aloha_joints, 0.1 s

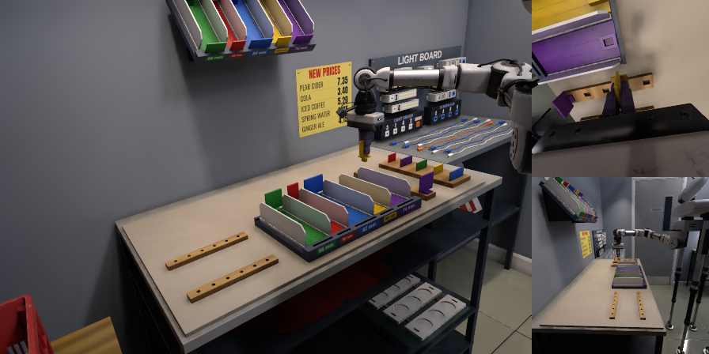R joints 59 101 -86 98 -79 93 -51, 751 -83 137, 0 0 -100, 100 1 0, 4. Torso joints 638. Base. Camera -8 740 484, 81 -47 -36, -53 -84 -9
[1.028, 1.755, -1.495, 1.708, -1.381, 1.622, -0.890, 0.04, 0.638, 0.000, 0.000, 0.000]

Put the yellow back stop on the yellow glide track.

[0.943, 1.762, -1.476, 1.742, -1.365, 1.632, -0.768, 0.00, 0.636, 0.000, 0.000, 0.000]
